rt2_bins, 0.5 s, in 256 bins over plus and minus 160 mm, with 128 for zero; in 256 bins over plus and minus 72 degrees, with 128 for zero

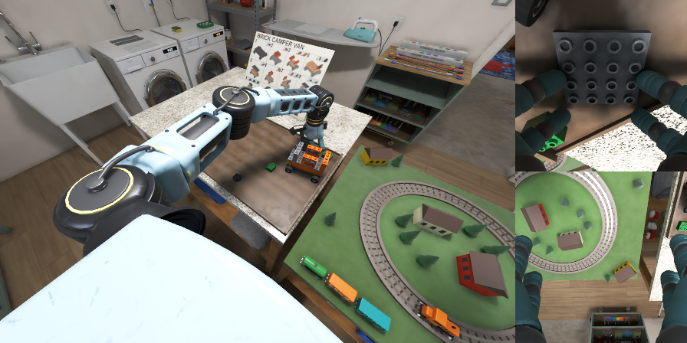R 545 -166 1301, 0 0 -100, 0 100 0, 112, tips 19 -66 131, 19 66 131, -19 66 131, -19 -66 131. L 643 213 896, 9 -7 -99, 63 77 0, 53, tips 19 34 117, 19 -34 117, -19 -34 117, -19 34 117. Base. Head 40 53. Camera 111 48 1407, 46 39 -80, 64 -76 0

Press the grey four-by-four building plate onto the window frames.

0 128 128 128 128 128 128 0 128 128 128 128 128 128 128 128 128 128 128 128 128 128 128 128 128 128 182 128 123 126 128 133 126 128 136 124 128 120 124 128 128 128 128 128
